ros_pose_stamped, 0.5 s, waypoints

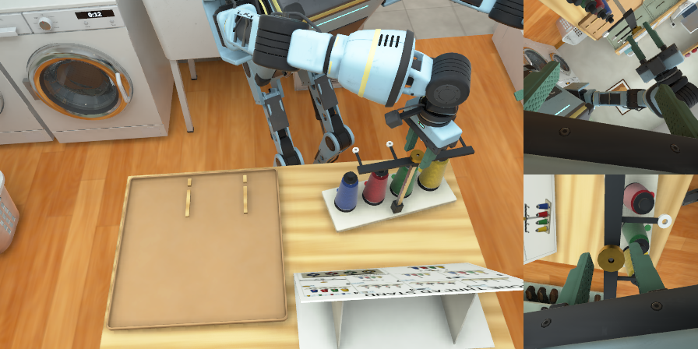R 599 -81 260, 1 -2 -100, -100 4 -1, 42. L 616 184 317, -27 -89 -38, 50 -46 73, 110. Base. Camera 950 -582 1008, -52 21 -83, 46 89 -6
right_pose: {position: {x: 0.5989, y: -0.0805, z: 0.2596}, orientation: {x: 0.694, y: -0.720, z: 0.012, w: 0.005}}
right_gripper: {position: 0.0423}
left_pose: {position: {x: 0.6161, y: 0.1837, z: 0.3174}, orientation: {x: 0.816, y: 0.149, z: -0.256, w: 0.497}}
left_gripper: {position: 0.1100}
base: {forward: 0.0000, left: 0.0000, turn_left: 0.000}

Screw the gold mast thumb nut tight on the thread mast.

right_pose: {position: {x: 0.5988, y: -0.0799, z: 0.2589}, orientation: {x: 0.899, y: -0.437, z: 0.008, w: 0.007}}
left_pose: {position: {x: 0.6160, y: 0.1836, z: 0.3170}, orientation: {x: 0.816, y: 0.149, z: -0.256, w: 0.497}}
